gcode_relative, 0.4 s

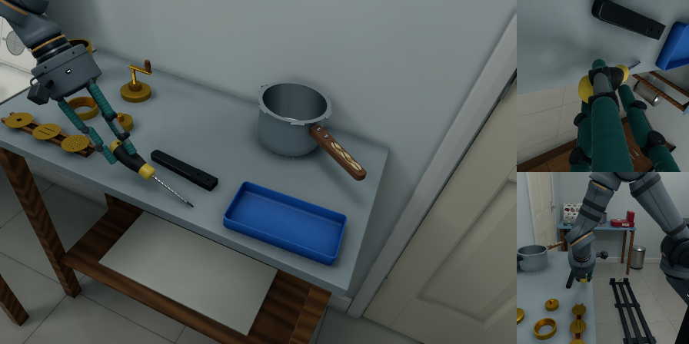R 502 -149 73, -2 -57 -82, 85 -44 29, 37. Base. Camera 71 -584 592, 68 23 -69, 41 -91 10

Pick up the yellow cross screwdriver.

G91 G1 X-0.5 Y-29.3 Z59.0 A22.7 B-0.8 C0.1 S0.0
